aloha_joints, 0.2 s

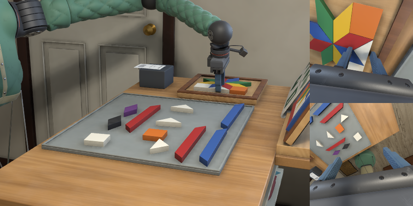R joints 120 30 -91 87 -65 105 -120, 774 -78 448, 0 0 -100, 0 -100 0, 110. L joints 113 68 -122 95 89 -87 45, 750 602 47, -7 19 -98, 32 -93 -21, 48. Torso joints 530. Camera 1659 -901 508, -60 74 -29, 77 63 0
[1.964, 1.180, -2.121, 1.665, 1.551, -1.519, 0.780, 0.43, 2.090, 0.522, -1.589, 1.517, -1.131, 1.824, -2.094, 1.00, 0.530]

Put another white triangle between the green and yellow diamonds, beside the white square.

[1.987, 1.171, -2.123, 1.679, 1.565, -1.536, 0.798, 0.43, 2.090, 0.523, -1.589, 1.518, -1.131, 1.824, -2.094, 1.00, 0.531]
